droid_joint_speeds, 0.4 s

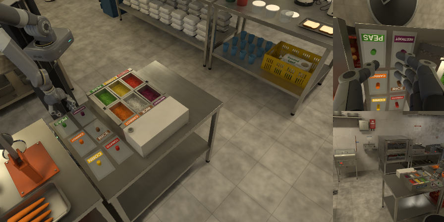R joints 93 44 37 126 -52 32 -86, 288 -337 927, 6 9 -99, 56 82 11, 41, tips 0 -37 176, 30 28 178, 0 28 178, -30 28 178. Torso joints 891. Base. Camera 1140 -1083 1929, -18 63 -75, 97 22 -5

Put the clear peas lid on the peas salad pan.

[0.05, 0.25, -0.22, -0.18, -0.12, -0.12, -0.12, 0.79, 0.000, 0.010, -0.003, 0.000, -0.005, -0.001, 0.000, -0.005, -0.001, 0.000, -0.006, -0.001, 0.000, 0.000, 0.000, 0.000]
